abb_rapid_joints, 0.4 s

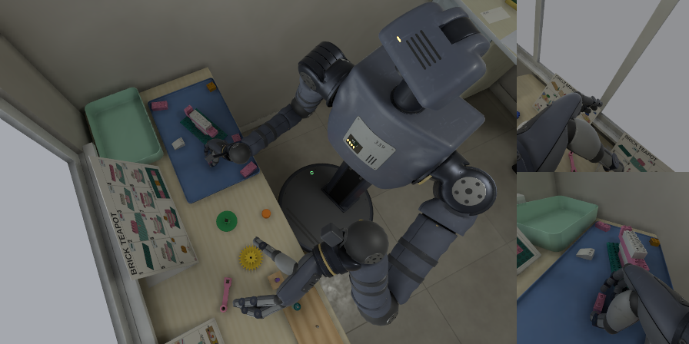R joints -13 12 3 111 -30 -87 114, 393 -415 28, 42 -12 -90, -26 -96 0, 24, tips 15 20 124, 15 74 125, 6 43 74, -10 40 66, -21 39 60. L joints 62 14 -26 124 26 -105 103, 552 50 542, 46 -75 -48, -84 -54 4, 96, tips 15 12 123, 21 -106 124, 4 -106 125, -13 -107 122, -28 -104 102. Torso joints 751. Base. Camera 558 85 1160, -23 -27 -93, -76 65 0
T_ROB_R: MoveAbsJ [-13.4,12.2,2.5,111.4,-30.4,-87.0,114.2], vmax, fine, tool0;
T_ROB_R: g_MoveTo 23.7;
T_ROB_R: Set_thumb [15.1,19.9,124.3];
T_ROB_R: Set_index [15.5,74.0,125.3];
T_ROB_R: Set_middle [6.4,43.2,73.8];
T_ROB_R: Set_ring [-10.0,39.9,66.0];
T_ROB_R: Set_little [-21.3,38.8,59.5];
T_ROB_L: MoveAbsJ [61.7,13.6,-25.5,123.5,25.6,-105.1,102.7], vmax, fine, tool0;
T_ROB_L: g_MoveTo 96.0;
T_ROB_L: Set_thumb [15.1,12.0,123.1];
T_ROB_L: Set_index [21.1,-105.6,124.2];
T_ROB_L: Set_middle [4.0,-106.2,125.3];
T_ROB_L: Set_ring [-12.6,-106.9,121.5];
T_ROB_L: Set_little [-28.2,-104.4,102.2];
Set_torso [750.7];
Set_base [0.0,0.0,0.0];

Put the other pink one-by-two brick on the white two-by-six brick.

T_ROB_R: MoveAbsJ [-13.4,12.0,2.5,110.9,-30.5,-86.5,114.4], vmax, fine, tool0;
T_ROB_R: g_MoveTo 0.3;
T_ROB_R: Set_thumb [15.9,33.5,121.9];
T_ROB_R: Set_index [16.1,60.2,123.1];
T_ROB_R: Set_middle [6.5,43.2,71.8];
T_ROB_R: Set_ring [-10.0,39.9,64.0];
T_ROB_R: Set_little [-20.8,38.8,57.5];
